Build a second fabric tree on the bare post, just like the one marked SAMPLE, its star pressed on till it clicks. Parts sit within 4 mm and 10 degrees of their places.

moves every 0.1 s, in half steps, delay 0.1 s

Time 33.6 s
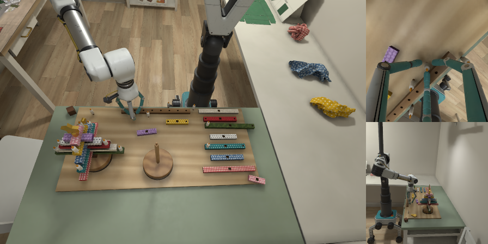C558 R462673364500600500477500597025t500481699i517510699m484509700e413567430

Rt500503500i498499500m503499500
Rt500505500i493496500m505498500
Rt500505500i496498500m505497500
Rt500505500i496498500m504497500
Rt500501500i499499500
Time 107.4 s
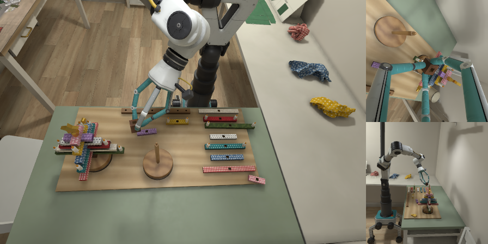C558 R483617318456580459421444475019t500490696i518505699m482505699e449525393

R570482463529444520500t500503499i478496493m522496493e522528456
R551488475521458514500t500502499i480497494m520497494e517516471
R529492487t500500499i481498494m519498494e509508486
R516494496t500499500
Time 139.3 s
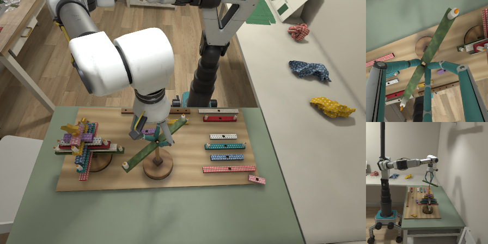C558 R492623311501600498432503574010t500477698i505504696m497504696e438559384

R501516504
hold
hold
hold
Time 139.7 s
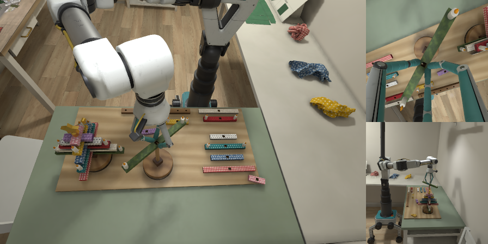C558 R492626311501600498433503574010t500477698i505504696m497504696e438560384

hold
Rt500538484m512473489
R503498503
R503502503
R503506503
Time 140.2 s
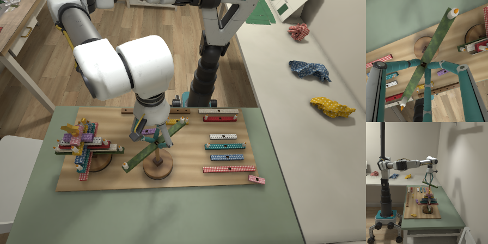C558 R492626311501600498433503574010t500477698i506504696m497504697e438560384

R501508501
hold
hold
R501498501
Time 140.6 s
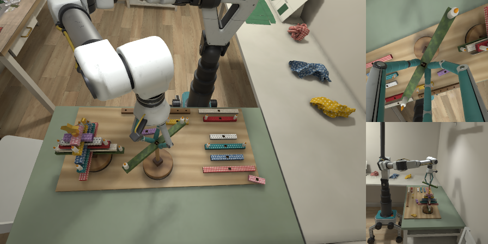C558 R492626311501600497433503574010t500477698i506504696m497504696e438560384

hold
hold
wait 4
R503496503500502500500
R503496503499504501500
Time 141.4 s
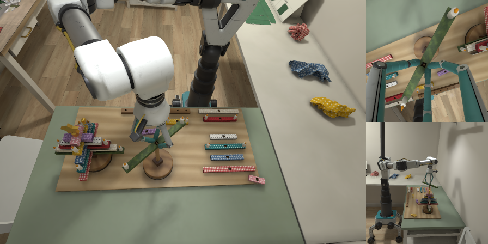C558 R492626311501600497433503574010t500477698i506504696m497504697e438560384

hold
R503498503
R503504503
R503506503
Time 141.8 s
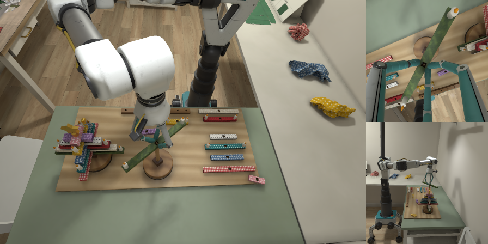C558 R492626311501600497434503575010t500477698i506504696m497504697e438560384

hold
R501498501t500539483i489474489m511473489
hold
hold
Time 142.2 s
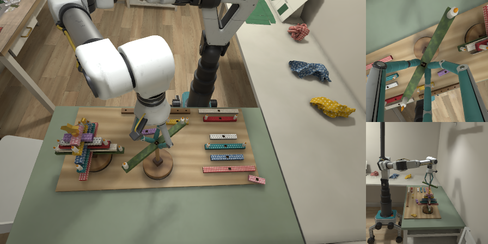C558 R492626311501600497434503575010t500477697i506504696m497504697e438560384

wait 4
R503496503
hold
R501496504
hold
R503500503
R503504503
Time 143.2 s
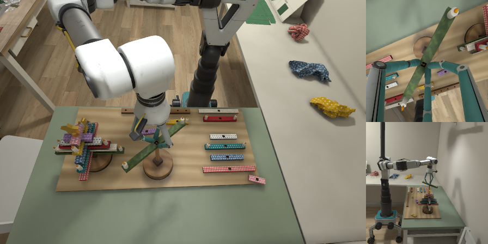C558 R492626311501600497434503575010t500477697i506504696m497504697e438560384

R503506503
R503504503
hold
hold
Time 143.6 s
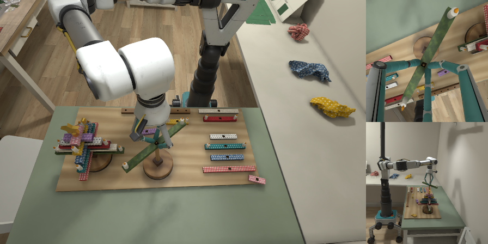C558 R492627311501600497434503575010t500477697i506504696m497504697e437561384

hold
R503518503
R503542503
R503570503
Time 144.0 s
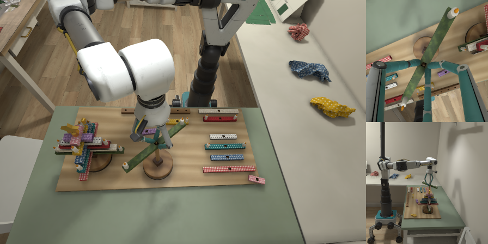C558 R492630311501600497434503575010t500477697i506504696m497504697e437562384

R501588501
R501598501
R501602501
R503598503
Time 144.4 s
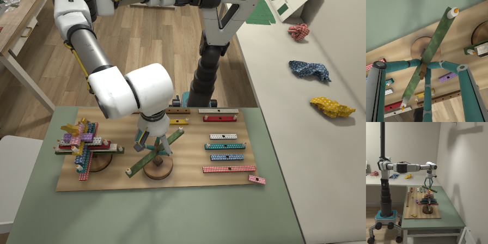C558 R492645311501600497434502575010t500477697i506504696m497504697e437568383

R503592503e502534493
R503572503e500524497
R503552503
R501528501
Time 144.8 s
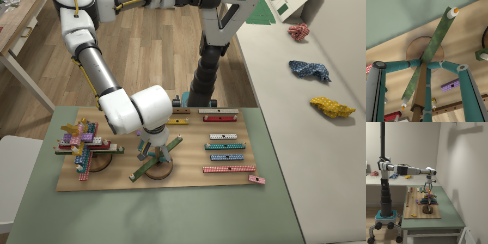C558 R492659311501600497434502575010t500477697i506504696m497504697e437572383

hold
hold
hold
hold
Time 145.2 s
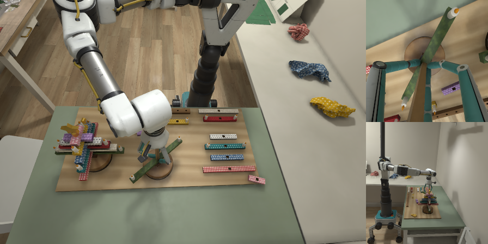C558 R492661311501600497434503575010t500477697i506504696m497504697e437573382

Rt500521494i493490496m508490496
Rt500501500i500500501m501500500
Rt500499500i501500500m499500500
Rt500498500i501499500m498499500
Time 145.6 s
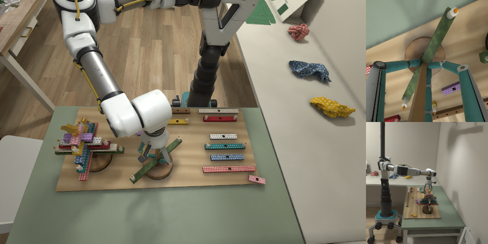C558 R492661311501600497434503575015t500475698i507506697m496506697e437573382

Rt500499499i502499499m498499499
Rt500499499i502500499m497500499
Rt500494501i512506501m488505501
Rt500492502i517509502m480508502
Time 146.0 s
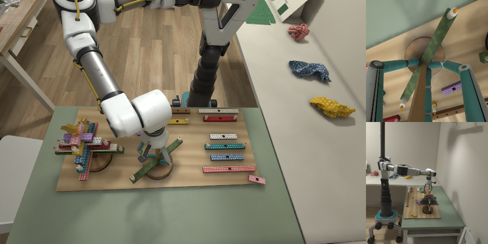C558 R492661311501600497434503575023t500471698i512507697m491508697e437573382

Rt500494502i513506502m485507502
Rt500500501i505502501m493503501
Rt500503500
Rt500504500
Rt500504500
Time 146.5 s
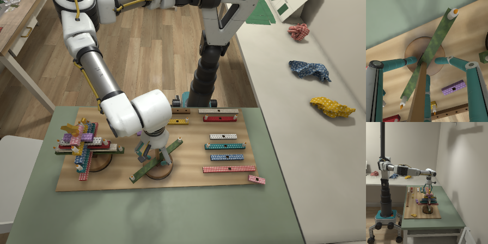C558 R492661311501600497434503575045t500469699i524513699m476514699e437573382

Rt500504500
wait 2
R500498503
R497498506
R494498505
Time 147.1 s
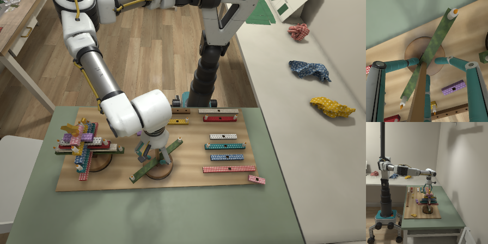C558 R492661311501600497434503575042t500472699i524513699m476514699e437573383

hold
R500496503
R504492499
R506480497
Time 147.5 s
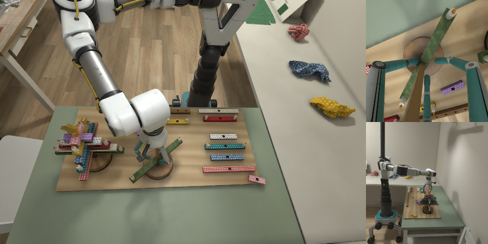C558 R491661312501600497434503575043t500472700i524513699m476514699e436573383

R504460499t500502500
R503432500t500501500
R503400500
R501370501
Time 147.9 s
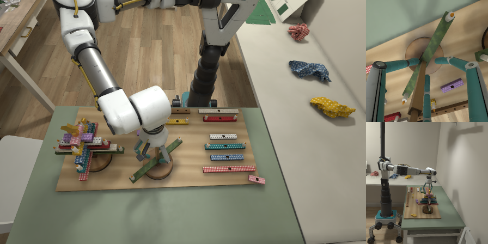C558 R491654311501600497434503575042t500473700i524513699m476514699e436570383

R503350503
R506346503e508444503
R511358503501502501500e516446496
R533388500503508500500e526450487
